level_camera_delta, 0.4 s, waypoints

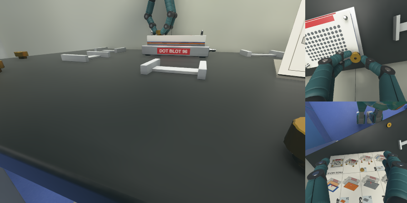R 289 -206 -15, 0 100 0, -77 0 64, 126, tips 0 -75 146, 12 74 147, -12 74 147. L 24 -23 532, 0 100 1, -83 0 55, 20, tips 0 19 145, 12 -19 147, -12 -17 147. Base. Head 40 25. Camera 50, 0 42 91, 100 0 0

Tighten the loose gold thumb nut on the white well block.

R500500500 L499500499500473500480t500475487i500521491m500521491 B500500500
